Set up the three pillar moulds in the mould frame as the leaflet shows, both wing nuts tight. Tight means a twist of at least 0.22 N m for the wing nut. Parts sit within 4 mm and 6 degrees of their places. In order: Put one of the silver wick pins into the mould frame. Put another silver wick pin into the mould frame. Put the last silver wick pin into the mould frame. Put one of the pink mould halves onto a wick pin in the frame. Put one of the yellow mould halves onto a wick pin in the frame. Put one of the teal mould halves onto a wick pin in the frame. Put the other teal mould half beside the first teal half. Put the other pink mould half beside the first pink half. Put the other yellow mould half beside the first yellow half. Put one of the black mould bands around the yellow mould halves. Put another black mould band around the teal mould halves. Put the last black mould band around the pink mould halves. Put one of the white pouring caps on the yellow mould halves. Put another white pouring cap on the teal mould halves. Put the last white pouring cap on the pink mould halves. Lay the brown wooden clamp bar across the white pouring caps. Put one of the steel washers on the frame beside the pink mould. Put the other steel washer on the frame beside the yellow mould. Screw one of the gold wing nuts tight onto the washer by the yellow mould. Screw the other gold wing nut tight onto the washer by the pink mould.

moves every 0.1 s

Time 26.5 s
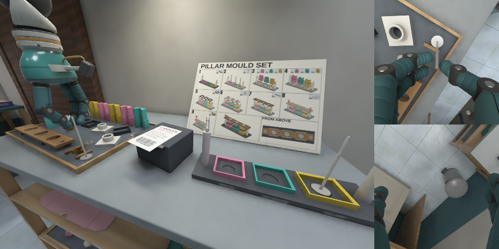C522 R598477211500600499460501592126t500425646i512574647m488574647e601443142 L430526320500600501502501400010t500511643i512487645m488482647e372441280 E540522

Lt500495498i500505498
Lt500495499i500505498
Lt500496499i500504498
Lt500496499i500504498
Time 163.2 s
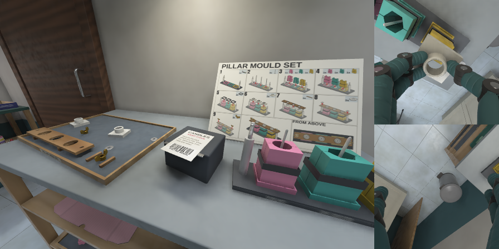C522 R598477211500600499460501592126t500425646i512574647m488574647e601443142 L585515284499600500599501516023t500520645i512480646m488480646e511461294 E540522

hold
hold
hold
L500501499501499501500
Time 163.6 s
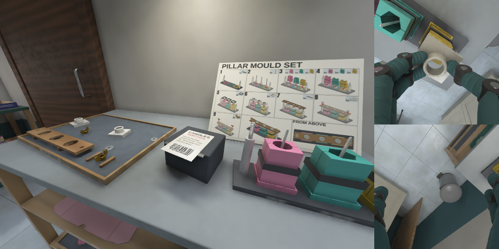C522 R598477211500600499460501592126t500425646i512574647m488574647e601443142 L585515284500600500599500516023t500520645i512480646m488480646e511462293 E540522

L500503499501498502500
L500510499
L500516500
L500518500
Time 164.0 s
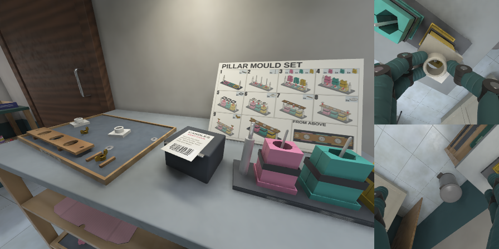C522 R598477211500600499460501592126t500425646i512574647m488574647e601443142 L585520284498600501598502518023t500520645i512480646m488480646e512464292 E540522

L500515500
L500511500
L500507500
L500506500
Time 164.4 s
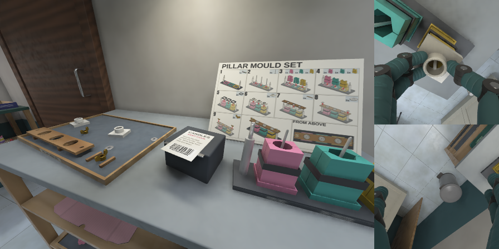C522 R598477211500600499460501592126t500425646i512574647m488574647e601443142 L585524284498600501598502518023t500520645i512480646m488480647e512466292 E540522

L500508500
L500508500
hold
hold
L500503500499500501500t500496499i500503499m500503499
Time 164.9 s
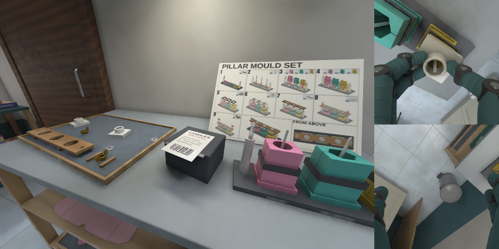C522 R598477211500600499460501592126t500425646i512574647m488574647e601443142 L585526284498600501598501518023t500520645i512480646m488480646e512467293 E540522

Lt500500501i500501500m500501500
Lt500502500i500498500m500499500
Lt500503500i500497500m500497500
Lt500505500i500496500m500496500
Lt500508501i500493500m500493500
L500501500t500509501i500492500m500493500
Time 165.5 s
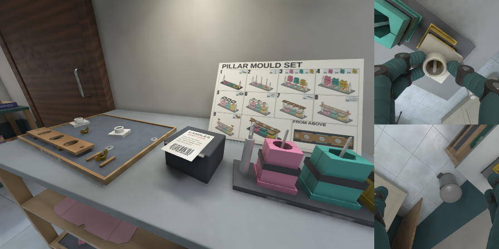C522 R598477211500600499460501592126t500425646i512574647m488574647e601443142 L585526284498600500598502518029t500522644i512477646m488477646e512467292 E540522

L500499500t500510501i500492500m500493500
L499489501t500509501
L495478503t500507501i500499500m500499500
L484471508500501500500t500500501i500502501m500501501
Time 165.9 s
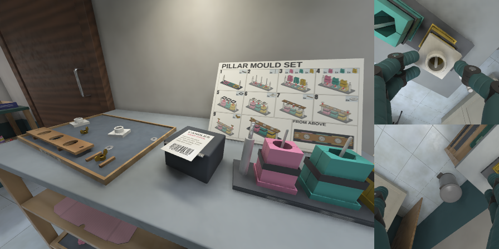C522 R598477211500600499460501592126t500425646i512574647m488574647e601443142 L584521285498600500598502518046t500533645i512470646m488470646e511464294 E540522

L470473514500502500500t500497500m500502500
L456480522500503500500t500496500i500502500
L446489526499504500500m500501500
L441497528499504500500
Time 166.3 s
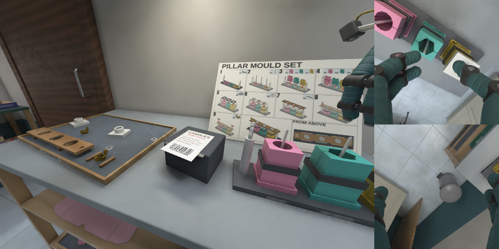C522 R598477211500600499460501592126t500425646i512574647m488574647e601443142 L567512293499600501599501514041t500530646i512472647m488472646e495460312 E540522

L440502528499504501500
L441505528499504501500
L441507528500504501500
L441510528500504501500
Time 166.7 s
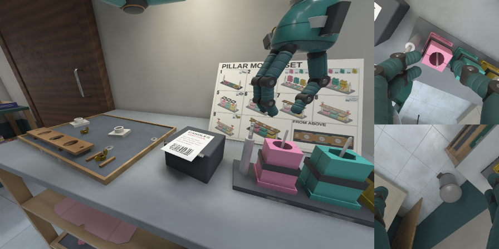C522 R598477211500600499460500592126t500425646i512574647m488574647e601443142 L540513306499600501600501507041t500529646i512472646m488472647e469461327 E540522

L442512528499503501500
L442513528499503501500
L442513528500504500500
L442513528500504500500
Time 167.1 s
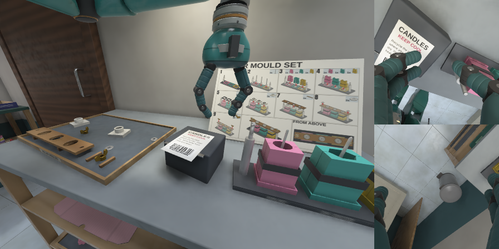C522 R598477211500600499460500592126t500425646i512574647m488574647e601443142 L515519319499600500600501502041t500529646i512472646m488472647e442462332 E540522

L442514527499504501500
L443514527499504501500e444493488
L443514528500504500500e447491484
L442514527500503500500e449490480
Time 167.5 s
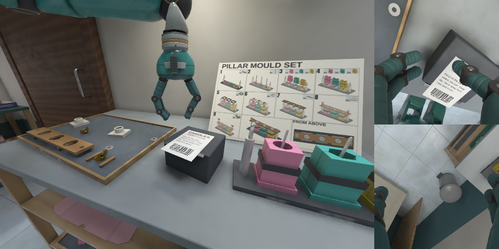C522 R598477211500600499460500592126t500425646i512574647m488574647e601443142 L490525332499600500600501496041t500529646i512472646m488472647e416460327 E540522

L442515527500503500500e456489478
L442514528501504500500
L442516528500504500500
L443514528500504500500
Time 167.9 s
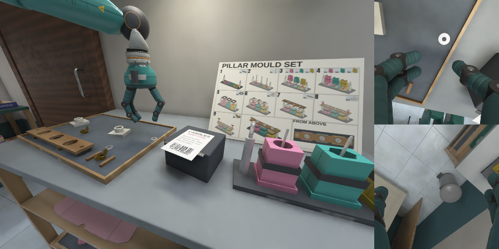C522 R598477211500600499460501592126t500425646i512574647m488574647e601443142 L464531344499600499600500491041t500529646i512472646m488472647e398454317 E540522

L443515527500504501500
L447514524500503501500
L454513521501503500500
L468512515
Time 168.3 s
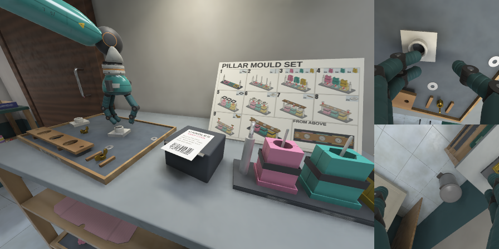C522 R598477211500600499460501592126t500425646i512574647m488574647e601443142 L442538355499600499599501486041t500529646i512472646m488472647e390450310 E540522

L483509508500501500500
L494505503
L499502501
hold
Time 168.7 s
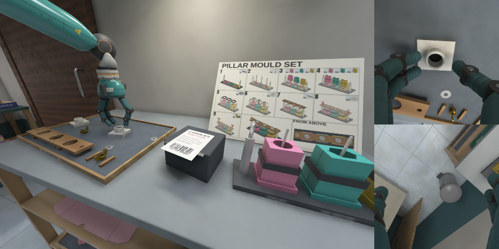C522 R598477211500600499460501592126t500425646i512574647m488574647e601443142 L437540357499600499599500485041t500529646i512472646m488472647e390451310 E540522

hold
L500510499501500500500
L500519498
L500515499
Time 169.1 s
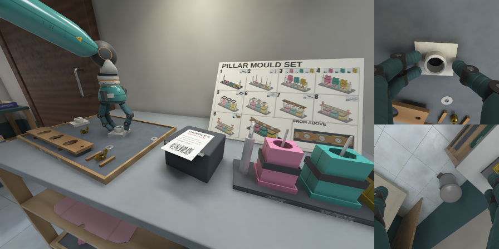C522 R598477211500600499460501592126t500425646i512574647m488574647e601443142 L437545357499600500599501484041t500529646i512472646m488472647e390452311 E540522

hold
hold
hold
L500500499500500499500t500492500i500508500m500509500
L499501499t500488500i500512500m500512500
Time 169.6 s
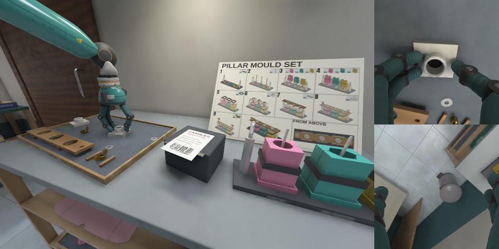C522 R598477211500600499460501592126t500425646i512574647m488574647e601443142 L437546357500600500599500485034t500526646i512475646m488475647e390452311 E540522

Lt500488500i500512500m500512500
L500500500500499500500t500498500i500501500m500502500
Lt500496498i500502499m500502499
Lt500493497i500504498m500504498
